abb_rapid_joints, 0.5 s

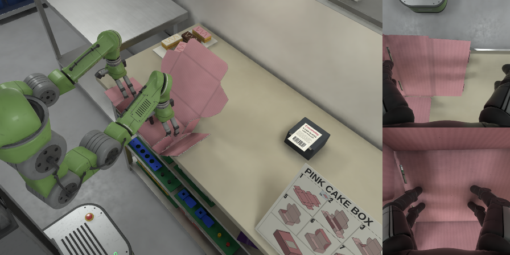R joints -17 0 63 38 44 -124 -29, 533 -62 897, 1 0 -100, 1 100 1, 90, tips 19 -53 147, 18 54 146, -18 53 147, -18 -53 146. L joints 4 -8 64 50 51 -135 -45, 516 226 909, 0 -1 -100, 2 100 -1, 126, tips 18 101 127, 18 -98 131, -18 -103 128, -18 102 129. Torso joints 755. Base. Camera 64 -734 1958, 41 45 -79, 75 -66 2
T_ROB_R: MoveAbsJ [-16.5,-0.5,62.8,38.4,43.5,-124.3,-29.3], vmax, fine, tool0;
T_ROB_R: g_MoveTo 90.2;
T_ROB_R: Set_thumb [18.6,-52.6,146.6];
T_ROB_R: Set_index [18.4,53.6,146.4];
T_ROB_R: Set_middle [-18.4,52.9,146.7];
T_ROB_R: Set_ring [-18.4,-53.2,146.3];
T_ROB_L: MoveAbsJ [3.9,-8.2,64.0,50.1,50.6,-134.8,-44.6], vmax, fine, tool0;
T_ROB_L: g_MoveTo 126.1;
T_ROB_L: Set_thumb [18.1,101.5,126.8];
T_ROB_L: Set_index [18.4,-98.2,131.2];
T_ROB_L: Set_middle [-18.4,-102.7,128.4];
T_ROB_L: Set_ring [-18.4,102.0,128.8];
Set_torso [754.8];
Set_base [0.0,0.0,0.0];

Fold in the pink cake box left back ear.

T_ROB_R: MoveAbsJ [-16.4,-0.1,60.8,38.2,42.4,-122.6,-30.3], vmax, fine, tool0;
T_ROB_R: g_MoveTo 89.0;
T_ROB_R: Set_thumb [18.5,-53.0,147.1];
T_ROB_R: Set_index [18.4,51.4,147.4];
T_ROB_R: Set_middle [-18.4,53.4,147.1];
T_ROB_R: Set_ring [-18.4,-50.3,147.7];
T_ROB_L: MoveAbsJ [11.8,13.8,48.2,40.9,44.4,-125.0,-59.0], vmax, fine, tool0;
T_ROB_L: Set_thumb [18.0,102.0,126.5];
T_ROB_L: Set_index [18.4,-102.8,128.0];
T_ROB_L: Set_middle [-18.4,-102.8,127.9];
T_ROB_L: Set_ring [-18.4,102.0,128.7];
Set_torso [753.9];
Set_base [0.0,-0.1,0.0];
